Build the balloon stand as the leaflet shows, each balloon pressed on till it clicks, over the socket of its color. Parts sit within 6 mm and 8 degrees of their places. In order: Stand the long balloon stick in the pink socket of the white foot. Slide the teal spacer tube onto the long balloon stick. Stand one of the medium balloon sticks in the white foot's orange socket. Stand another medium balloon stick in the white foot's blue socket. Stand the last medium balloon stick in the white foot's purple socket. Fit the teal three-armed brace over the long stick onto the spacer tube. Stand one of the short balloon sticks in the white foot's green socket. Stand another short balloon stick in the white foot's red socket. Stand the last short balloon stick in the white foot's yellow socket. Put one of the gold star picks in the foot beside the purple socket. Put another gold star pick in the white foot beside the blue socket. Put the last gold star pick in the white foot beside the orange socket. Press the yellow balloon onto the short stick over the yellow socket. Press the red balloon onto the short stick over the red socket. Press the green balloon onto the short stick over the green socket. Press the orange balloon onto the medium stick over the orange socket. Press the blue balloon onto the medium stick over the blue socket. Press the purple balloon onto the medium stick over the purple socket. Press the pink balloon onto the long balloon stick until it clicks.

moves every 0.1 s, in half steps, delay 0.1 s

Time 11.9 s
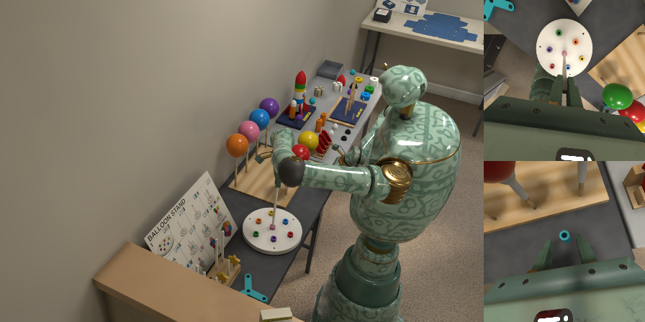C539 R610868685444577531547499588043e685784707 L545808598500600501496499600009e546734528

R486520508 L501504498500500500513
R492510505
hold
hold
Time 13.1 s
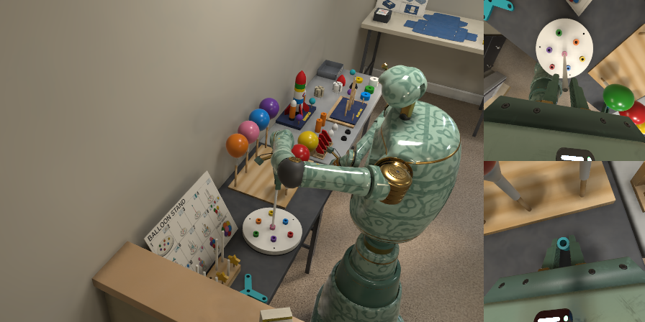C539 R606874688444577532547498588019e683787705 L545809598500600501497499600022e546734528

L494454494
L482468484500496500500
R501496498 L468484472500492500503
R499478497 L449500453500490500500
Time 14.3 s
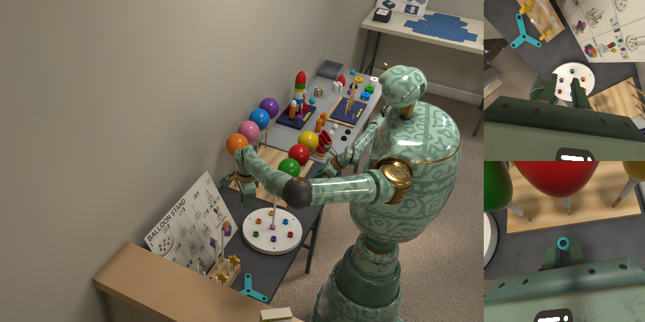C539 R596858668442577525537498593019e677793702 L511809566500600501473499596028e549738507

R443442407499480502500e444548457 L433542441499486502500
R444436410500478500500e436544455 L449538453499490502500
R446434414500478500500e430540453 L465528469499494502500
R446430418499478502500e424534452 L483514487
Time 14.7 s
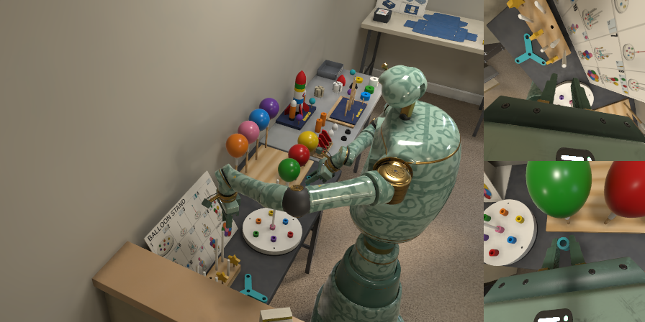C539 R583846646438577515521498598019e664805692 L496818553500600501464499593028e549745507

R445426422499478502500e421526450
R447422426500476500500e416516446
R448418429500476500500e411508446
R448416433500476500500e409498445
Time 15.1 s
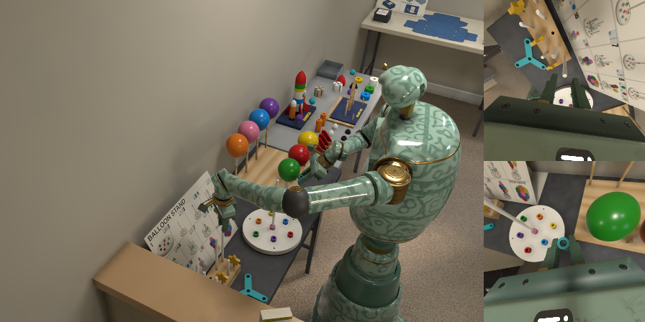C539 R570829628437577504504498600019e646811681 L494820551500600501463499593028e548746507

R448414436500476500500e408488447
R447414438499476502500
R446418440499474502500
R444426439500472500500
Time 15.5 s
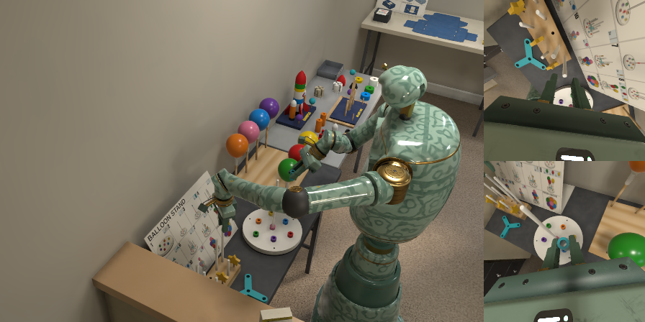C539 R558810614437577491485499599019e626808668 L494820551500600500463499593028e548746507

R445440441500474500500
R452460453499478502500
R465480466499484502500
R483492482499492502500
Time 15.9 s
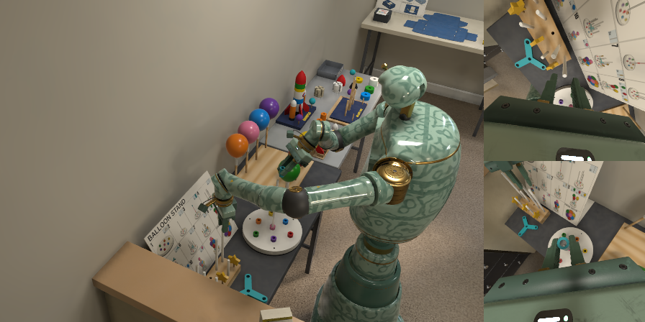C539 R546797601441578479466499594019e610799660 L494820551500600501463499593028e548746507

hold
R500500500
hold
R500502500
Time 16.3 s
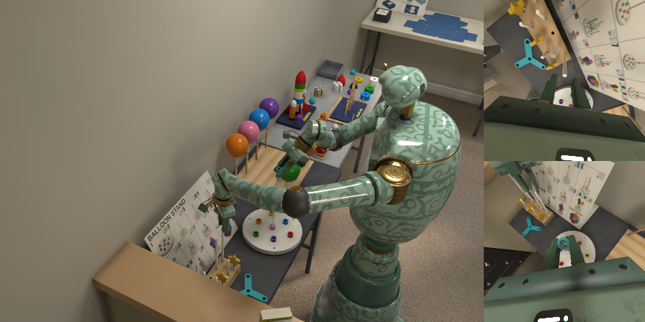C539 R543796599441577477462499593019e608798659 L494820551500600501463499593028e548746507

R501506498499500497500
R500510496
R500514496501500498500
R499516497501502498500
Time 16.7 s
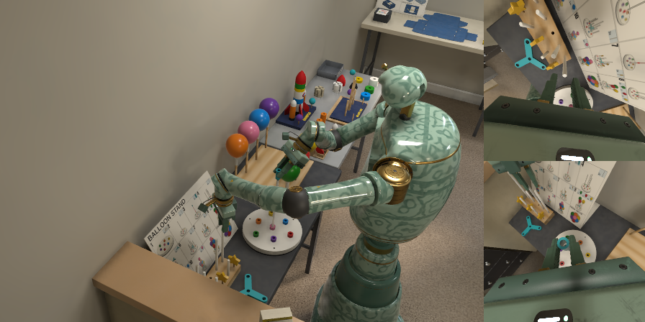C539 R543798598442578477462500593019e608798658 L494820551500600501463499593028e548746507

R500516500
R502514501
R502508501
hold
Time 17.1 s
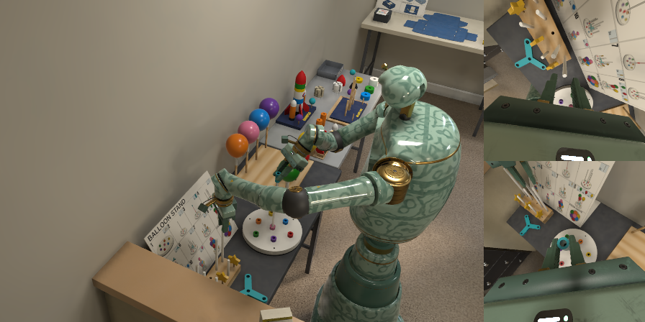C539 R543802598442578477463500593019e610799658 L494820551500600501463499593028e548746507

hold
R501522498 L500518500503498499500
R501548498 L498538499
R502566501 L498548499
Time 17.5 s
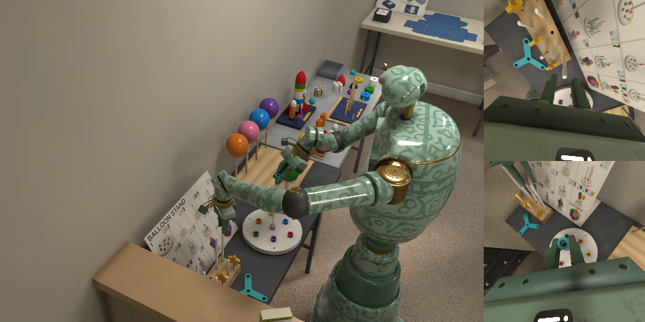C539 R543804598442579477463500593019e611800659 L494822551500600501462499593028e548747507

R502574501 L500546500
R502580501 L502538501
R502580501 L502526501
R502578501 L502514501
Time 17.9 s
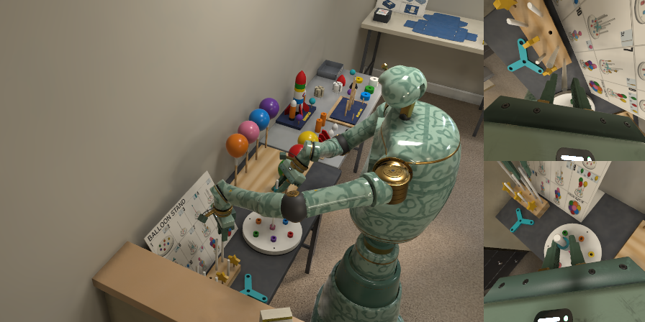C539 R543823598442579478463499593019e618805661 L493832551500600502462499592028e548753510

R501578498499498502500 L500502500500500500472
R502580501
R502580501
R503580499
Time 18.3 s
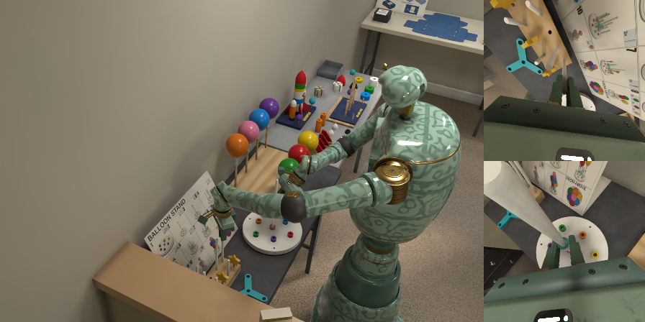C539 R543841598442578477463500593019e624809663 L493834551500600502462499593009e548754510

R502578501 L501500498
R502572501
R500562500e504502498
R502546501
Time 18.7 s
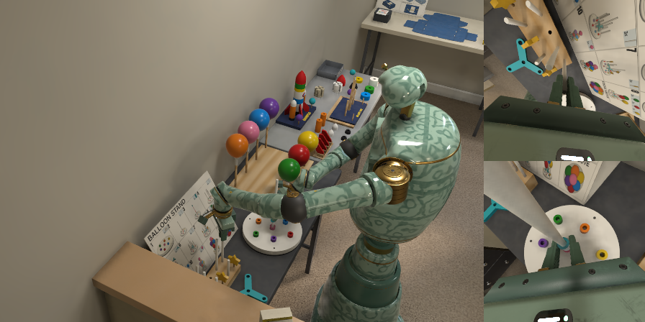C539 R544858598442578477463500593019e628812661 L493834551500600502462499593009e548754510

R502528501 L500496500
R502514501 L502476501
R500504500500500500513 L502454501
L500444500
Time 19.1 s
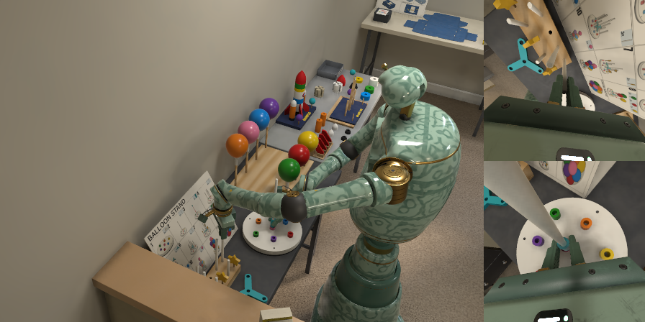C539 R544864598442578477463500593019e628812661 L493830551500600502462499592009e548753510

L501444503
L504458512e500470500
R504494500 L512472526
R517478506 L521484549500502500500
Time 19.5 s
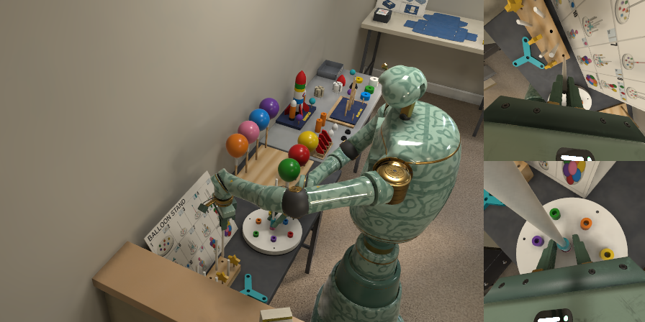C539 R544864598442578477463500593032e628812661 L494820553500600502462498592009e548747508

R529462514 L531492570500504500500
R537450521 L544496587500506500500
R538440529501500498510 L558500596500506500500
R532432546502500497500 L566500594500506500500
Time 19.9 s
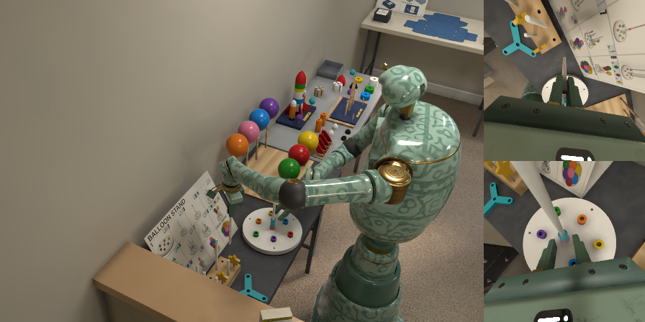C539 R550855602442578477462500593032e632812665 L502818569500600501465499594009e547744514

R523428564503500492529 L570498592500506500500
R516424579504500490500 L572496591501508498500
R512424589504500490522 L572498588501510498500e498488556
R509424591504500490500 L568502583500510500500
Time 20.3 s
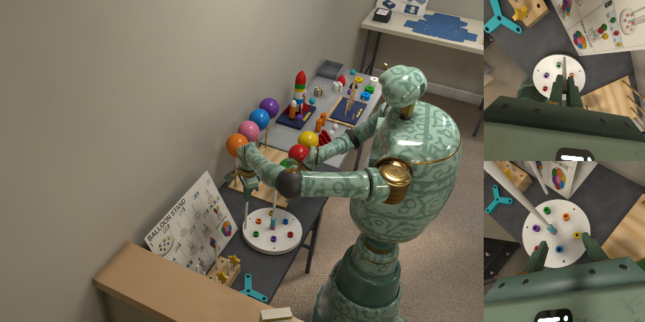C539 R555838617446582478463500593081e635808677 L518818590501600501470499596009e546743525

R508426592506500490521 L562506575500510500500
R508428595506500490500 L547510556502510501500
R510430596505500489500 L530514538502508501500
R510432596505500489500 L516510520
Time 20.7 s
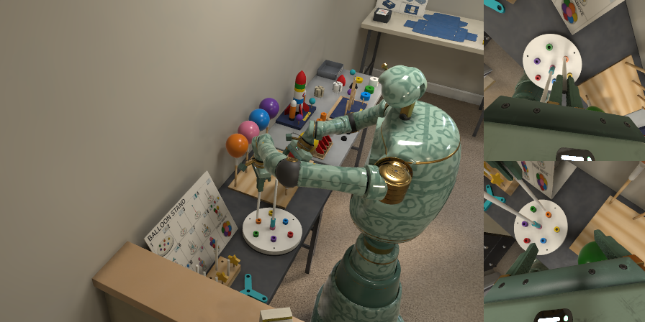C539 R557822638452586481463499593109e634797692 L530820605500600501478499598009e546742537

R510432599506500487500
R512432600506500487500
R513434598505500489500
R514438594505500489500
